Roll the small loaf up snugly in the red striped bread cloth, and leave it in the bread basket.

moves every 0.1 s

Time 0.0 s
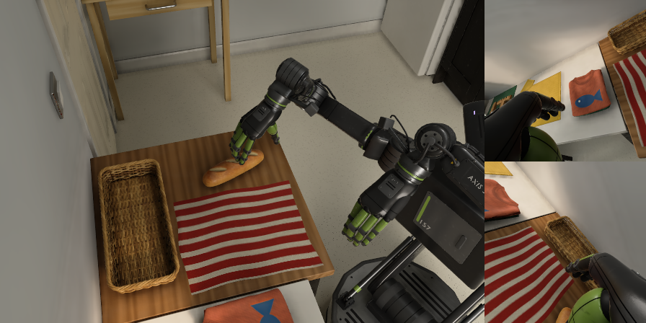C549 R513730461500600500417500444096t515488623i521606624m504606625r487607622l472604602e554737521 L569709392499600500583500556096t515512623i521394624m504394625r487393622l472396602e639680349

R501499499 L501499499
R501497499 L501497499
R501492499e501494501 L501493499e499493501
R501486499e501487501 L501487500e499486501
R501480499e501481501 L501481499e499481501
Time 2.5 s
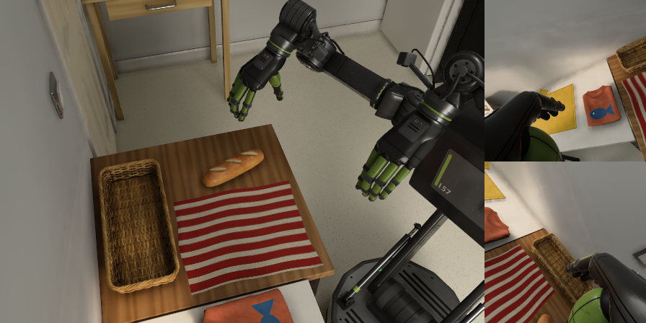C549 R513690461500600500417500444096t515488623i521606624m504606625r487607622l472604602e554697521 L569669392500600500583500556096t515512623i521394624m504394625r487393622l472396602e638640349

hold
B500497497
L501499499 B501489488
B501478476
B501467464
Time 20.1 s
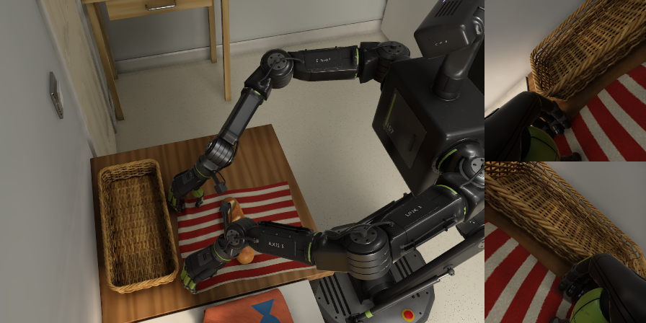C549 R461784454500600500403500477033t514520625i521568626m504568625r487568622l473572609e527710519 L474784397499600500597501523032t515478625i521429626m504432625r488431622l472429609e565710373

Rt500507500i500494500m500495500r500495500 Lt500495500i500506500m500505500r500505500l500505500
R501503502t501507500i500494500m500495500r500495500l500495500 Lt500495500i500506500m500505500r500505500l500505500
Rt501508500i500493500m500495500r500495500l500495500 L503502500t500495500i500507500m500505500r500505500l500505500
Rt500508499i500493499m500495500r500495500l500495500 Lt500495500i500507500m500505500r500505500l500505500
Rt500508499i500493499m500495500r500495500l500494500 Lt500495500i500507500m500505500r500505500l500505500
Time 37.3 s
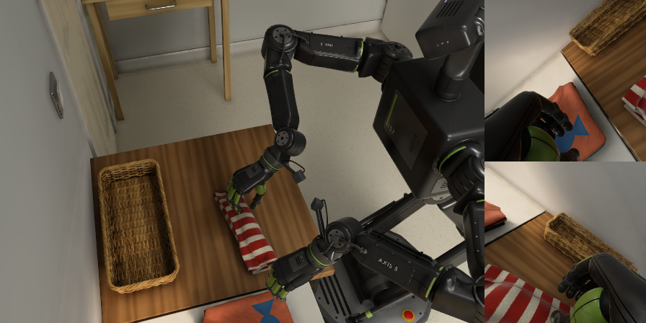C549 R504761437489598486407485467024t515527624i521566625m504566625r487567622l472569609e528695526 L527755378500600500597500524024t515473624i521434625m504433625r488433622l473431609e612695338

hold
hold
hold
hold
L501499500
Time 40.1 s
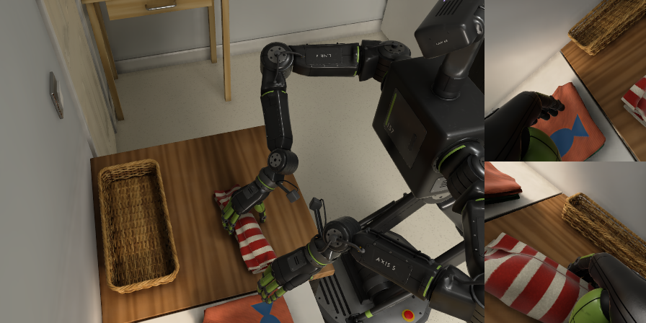C549 R504782436495599487408491463086t515496625i521597625m504597625r487598621l473595607e527707523 L527755379500600500597500524096t515512623i521394624m504394625r488393622l472399604e612695338

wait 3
Rt500501500i500496500m500498500r500497500l499497501
Rt500511500i500487500m500488500r500487500l499488502
Ri500487500l499487502
Rt500510500i500487500m500488500r500488500l500488500
Rt500509500i500487501m500488500r500488500l500491500
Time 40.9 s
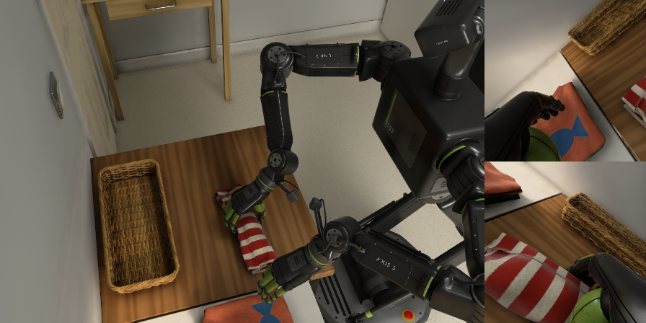C549 R503782436495599487408491463065t515505625i521584625m504585625r487585621l472582609e527707523 L527755379500600500597500524096t515512623i521394624m504394625r488393622l472399604e612695338

Rt500506500i500488500m500488500r500488500l501500500
Rt500502500i500499500m500501500r500496500l501500500
Rt500510500i500497499m500501499r500497500l501500500
Rm500501499l499500500
hold
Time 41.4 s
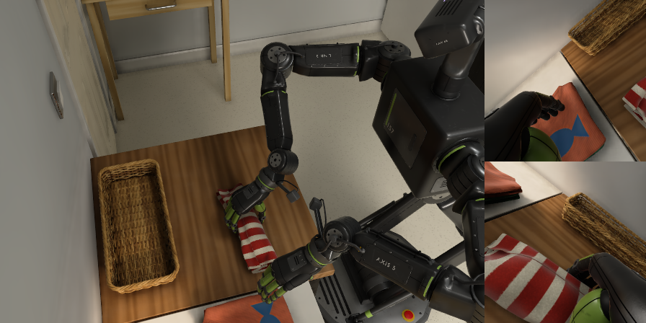C549 R504782436495599488408491463063t516503624i521581625m504581625r487579622l472580609e527707523 L527755379500600500597500524096t515512623i521394624m504394625r488393622l472398604e612695338

hold
hold
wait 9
R501492501
R500482501
R500471501
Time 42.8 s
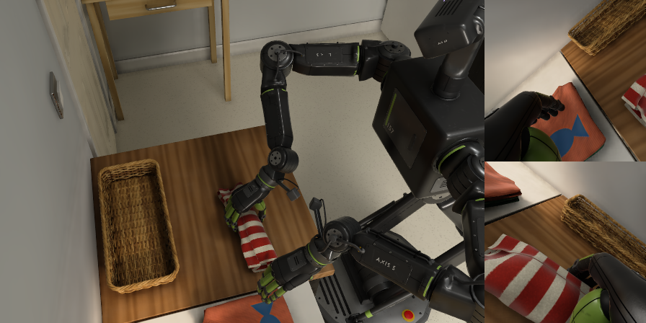C549 R503779436495599487408491463063t516503624i521581625m504581625r487579622l472580609e527705523 L527755379500600500597500524096t515512623i521394624m504394625r488393622l472398603e612695338

R500463501
R495460502499501501500
R487461502498502504500
R476468503498503507500
R467475503497504509500
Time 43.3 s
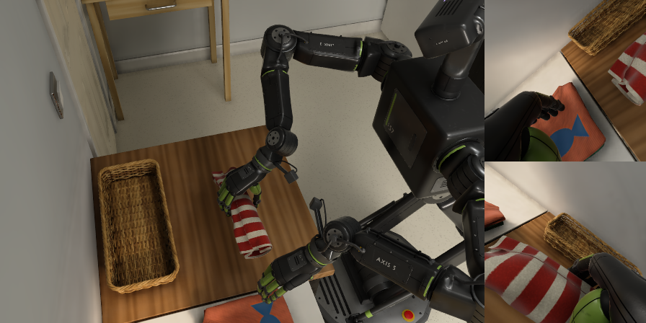C549 R499761437491599486407487465063t516503624i521581625m504581625r487579622l472580609e528694526 L527755379500600500597500524096t515512623i521394624m504394625r488393622l472397603e612695338

R462482503496504511500
R460485504496505512500
R472490503497504509500
R489494502
hold
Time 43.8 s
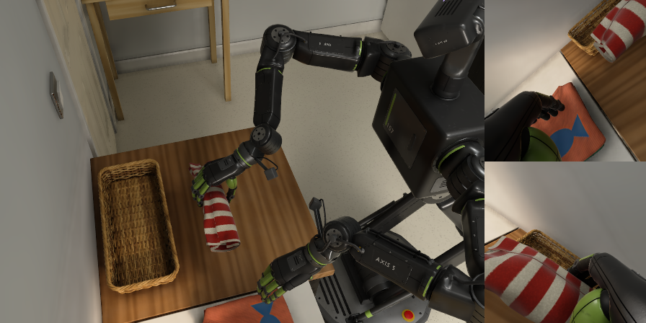C549 R481753438474595482409469473063t516503624i521581625m504581625r487579622l472580609e528695527 L527755379500600500597500524096t515512623i521394624m504394625r488393622l472397603e612695338

hold
R501499501
hold
hold
hold
hold
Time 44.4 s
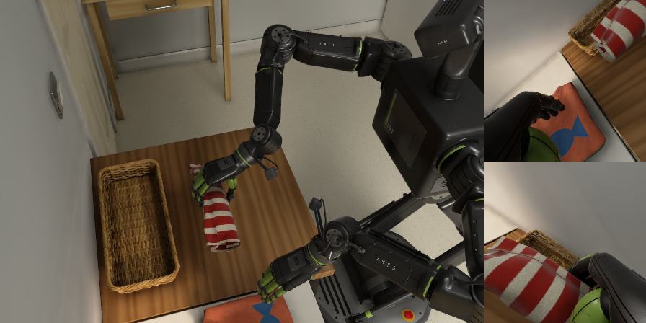C549 R481753438473595482409469473063t516503624i521581625m504581625r487579622l472580609e528695527 L527755379500600500597500524096t515512623i521394624m504394625r488393622l472397603e612695338

hold
hold
B502500500
B504500500
B505500500
B506500500
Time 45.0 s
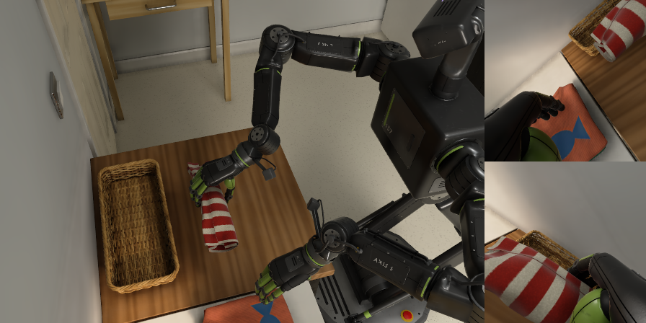C549 R479753437473595482409469473063t516503624i521581625m504581625r487579622l472580609e526695526 L525755378500600500597500524096t515512623i521394624m504394625r488393622l472397603e610695338

B507500500
B508500500
B509500500
B510500500
B511500500
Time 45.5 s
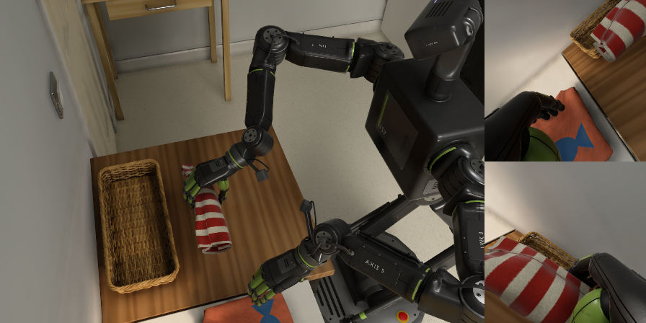C549 R475753436473595482409469473063t516503624i521581625m504581625r487579622l472580609e522695525 L521755377500600500597500524096t515512623i521394624m504394625r488393622l472397603e606695337

B511500500
B510500500
B510500500
B510500500
B509500500
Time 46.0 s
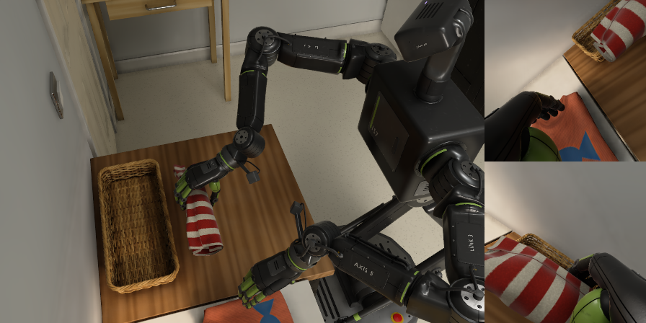C549 R470753435473595482409469473063t516503624i521581625m504581625r487579622l472580609e517695524 L515755376500600500597500524096t515512623i521394624m504394625r488393622l472397603e601695335

B508500500
B508500500
B507500500
B505500500
B504500500
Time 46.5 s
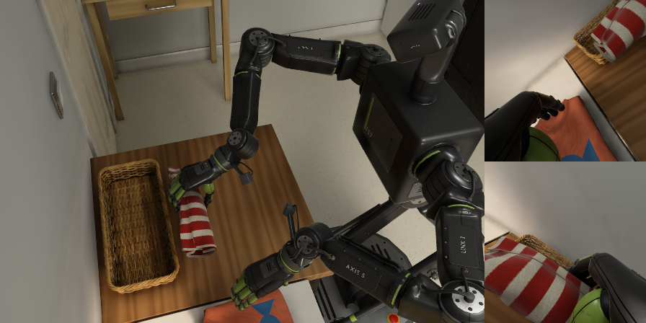C549 R466754434473595482409469473063t516503624i521581625m504581625r487579622l472580609e513695523 L512755375500600500597500524096t515512623i521394624m504394625r488393622l472397603e597695334

hold
hold
B502500500
B505500500
B507500500
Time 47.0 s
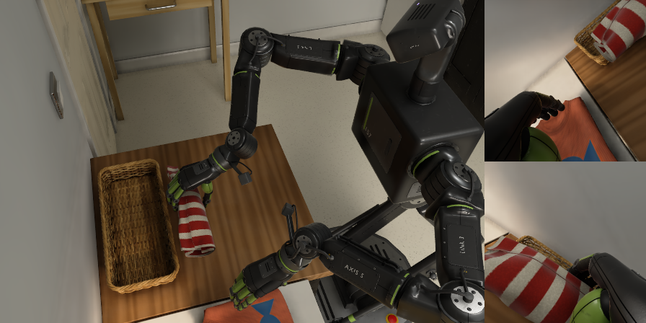C549 R465753434473595482409469473063t516503624i521581625m504581625r487579622l472580609e511695523 L510755374500600500597500524096t515512623i521394624m504394625r488393622l472397603e595695334

B507500500
Rr500498499 B505500500
hold
Rr500499500
hold
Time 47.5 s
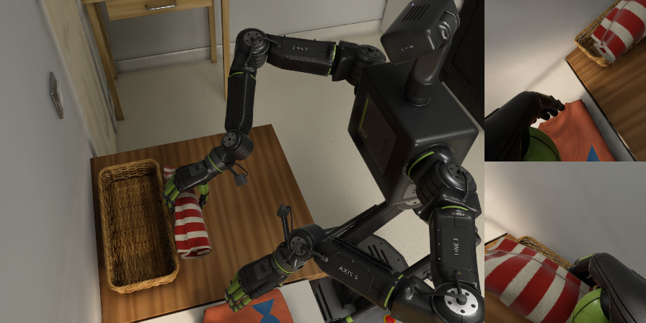C549 R463753433473595482409469473063t516503624i521581625m504581625r487580622l472580609e509695522 L508755374500600500597500524096t515512623i521394624m504394625r488393622l472397603e593695334

hold
hold
hold
hold
hold
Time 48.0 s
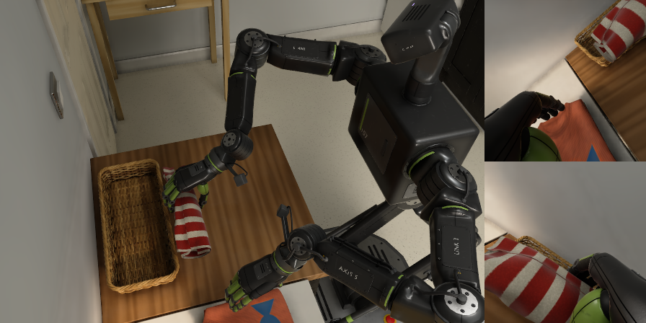C549 R463754433473595482409469473063t516503624i521581625m504581625r487580622l472580609e509695522 L508755374500600500597500524096t515512623i521394624m504394625r488393622l472397603e593695334

hold
hold
hold
hold
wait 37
R482500507
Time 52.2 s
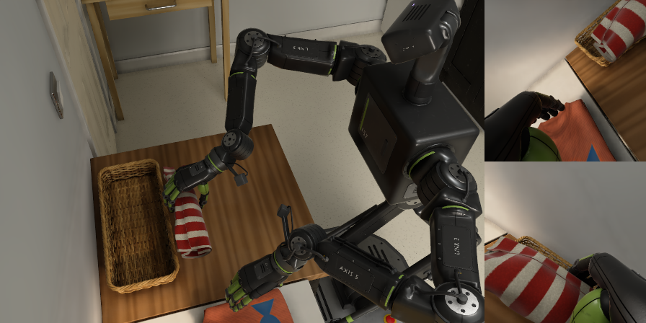C549 R462753433473595482409469472063t516503624i521581625m504581625r487580622l472580609e509695522 L509755374500600500597500524096t515512623i521394624m504394625r488393622l472397603e593695334

R463501512
R455502515
R457502514499499500500
R460506511
R465512508
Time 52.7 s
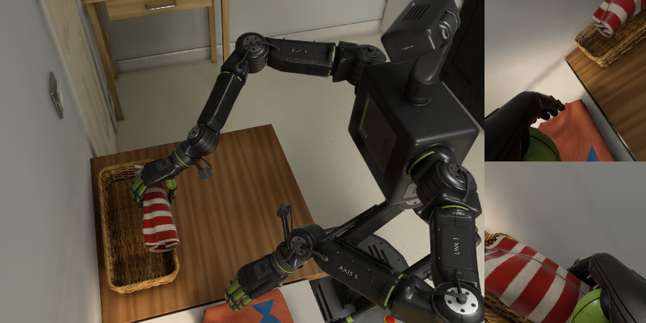C549 R441756439474595481409470472063t516503624i521581625m504581625r487580622l472580609e509698522 L508755374500600500597500524096t515512623i521394624m504394625r488393622l472397603e593695334

R476519503
R485524500
R490526498
R492524499
R493522498
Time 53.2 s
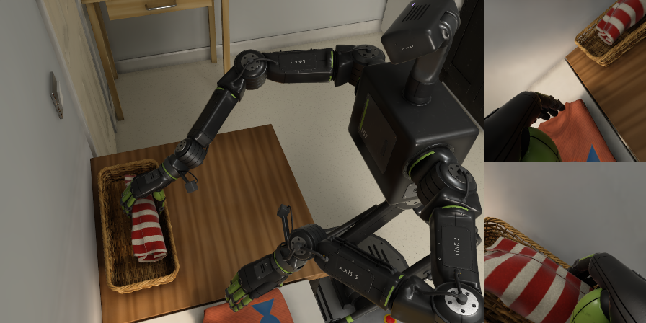C549 R431770439474595481409470472063t516503624i521581625m504581625r487580622l472580609e509708515 L508755374500600500597500524096t515512623i521394624m504394625r488393622l472397603e593695334

R491519498
R488515497
R485511496
R486509496
R489508497
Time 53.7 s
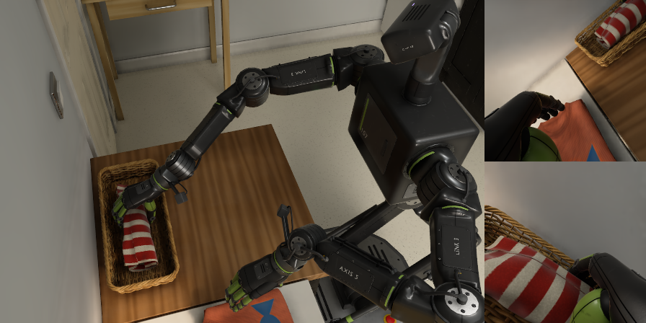C549 R424778436475595481409470472063t516503624i521581625m504581625r487580622l472580609e510715505 L508755374500600500597500524096t515512623i521394624m504394625r488393622l472397603e594695334

R494505500
hold
hold
R501500501500500501500t499509500
hold
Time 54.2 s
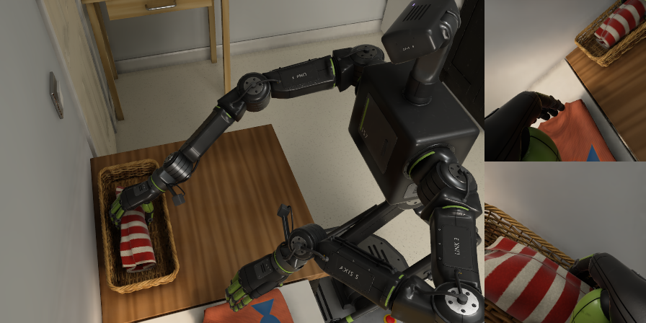C549 R423779436474595481409469472063t516503624i521581625m504581625r487580622l472580609e511717502 L509755374500600500597500524096t515512623i521394624m504394625r488393622l472397603e593695334

hold
hold
Rm500498500
hold
Ri500495500
Ri500496500m500499500r501499499
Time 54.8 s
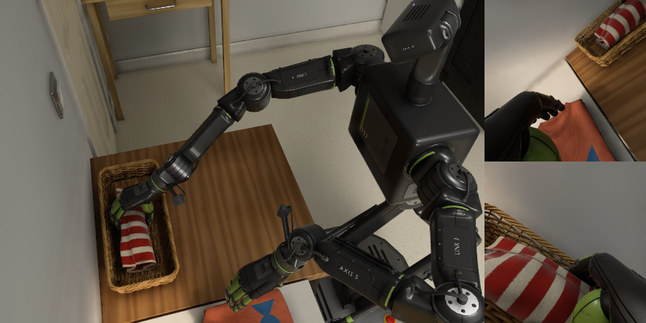C549 R423779436474595481409469472063t516503624i521582625m504581625r487580622l472580609e511717502 L509755374500600500597500524096t515512623i521394624m504394625r488393622l472397603e593695334

Rt499506500i500500501m500502500r500503500l501504500
Rt499501500i500507500m500508500r500509500l500511499
Rt499497500i500511500m500511500r500512500l500512498
Rt499496500i500510499m500509500r500510500l501507499
Rt499495501m500505500
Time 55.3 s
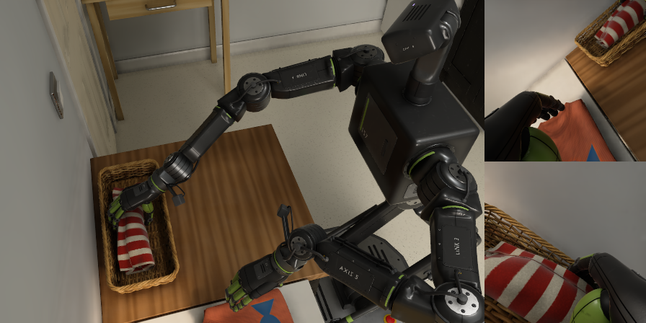C549 R423779436474595481409469472074t515504624i521593625m504592625r487593622l473593608e511717502 L509755374500600500597500524096t515512623i521394624m504394625r488393622l472397603e593695334

Rt499495500i500501500l500501500
Rt499494500l499502499
R502498502t499494499
R503488502t499494499
R504477502t500496499
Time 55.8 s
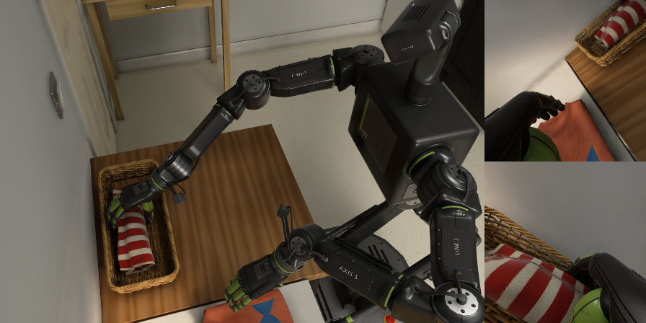C549 R423776436474595481409469472080t514498624i521593626m504593625r487594622l473592608e510715503 L508755374500600500597500524096t515512623i521394624m504394625r488393622l472397603e593695334

R504469502t500501500
R505469502t501503500
R506470503
R508470503
R515469505
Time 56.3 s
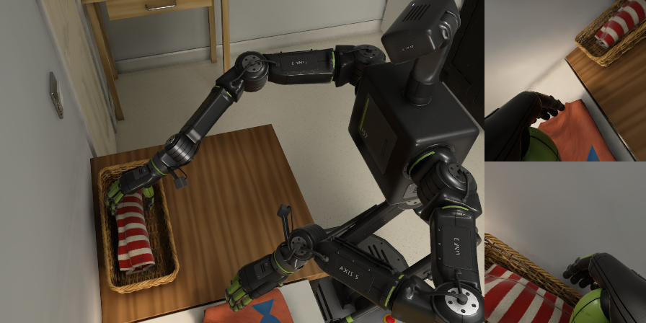C549 R426760437473595481409469472077t515500624i521593626m504593625r487594622l473592608e509705510 L508755374500600500597500524096t515512623i521394624m504394625r488393622l472397603e593695334

R523470507
R530472510
R535475510
R537476510e505477525
R538476510
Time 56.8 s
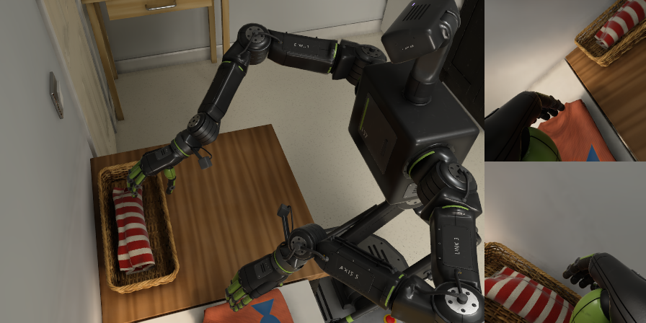C549 R441747441473594481409468472077t515500624i521593626m504593625r487594622l473592608e510693524 L509755374500600500597500524096t515512623i521394624m504394625r488393622l472397603e593695334

R537476511
R534478510
R521486507
hold
hold
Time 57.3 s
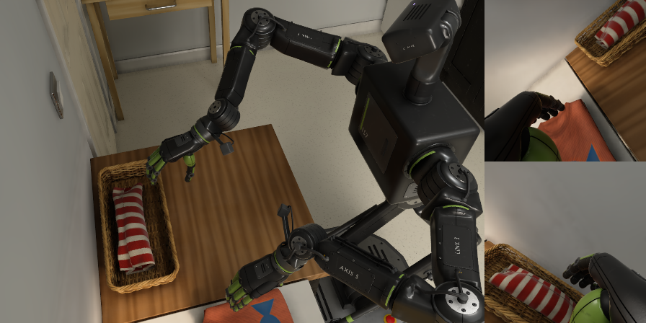C549 R455739444473594481409468472077t515500624i521593626m504593625r487594622l473592608e513686532 L509755374500600500597500524096t515512623i521394624m504394625r488393622l472397603e593695334

hold
hold
hold
R502499501
R502499500
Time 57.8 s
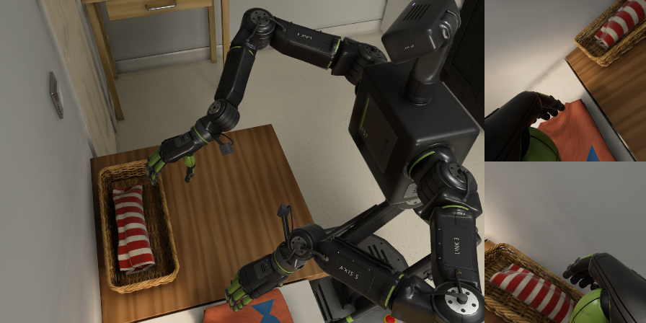C549 R455739444473594481409469472077t515500624i521593626m504593625r487594622l473592608e513686532 L509755374500600500597500524096t515512623i521394624m504394625r488393622l472397603e593695334

hold
hold
hold
hold
hold
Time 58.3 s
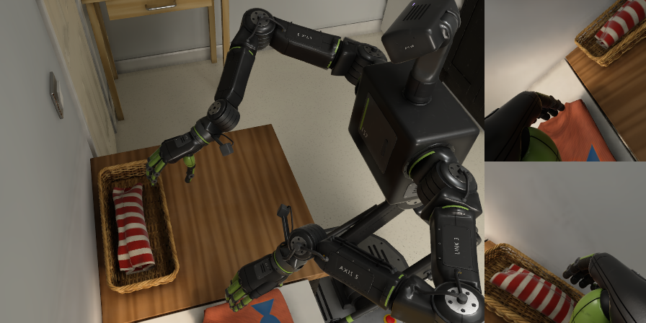C549 R455739444473595481409469472077t515500624i521593626m504593625r487594622l473592608e513686532 L508755374500600500597500524096t515512623i521394624m504394625r488393622l472397603e593695334

hold
hold
hold
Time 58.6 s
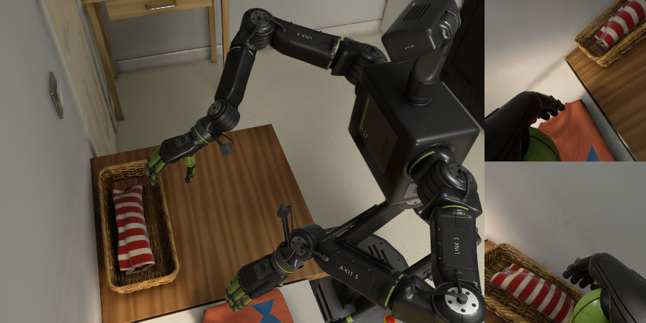C549 R455739444473595481409469472077t515500624i521593626m504593625r487594622l473592608e513686532 L508755374500600500597500524096t515512623i521394624m504394625r488393622l472397603e593695334

hold
hold
hold
hold
hold
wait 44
done
